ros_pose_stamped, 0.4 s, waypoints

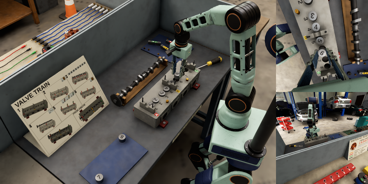R 345 -207 145, -1 0 -100, 95 -30 -1, 32. Base. Camera 168 913 1140, 24 -66 -72, -94 -34 0
pose: {position: {x: 0.3448, y: -0.2074, z: 0.1450}, orientation: {x: -0.806, y: -0.592, z: 0.003, w: 0.005}}
gripper: {position: 0.0324}
base: {forward: 0.0000, left: 0.0000, turn_left: 0.000}

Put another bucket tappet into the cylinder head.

pose: {position: {x: 0.3442, y: -0.2064, z: 0.1419}, orientation: {x: -0.806, y: -0.592, z: 0.002, w: 0.004}}
gripper: {position: 0.0245}
base: {forward: 0.0000, left: -0.0001, turn_left: 0.000}
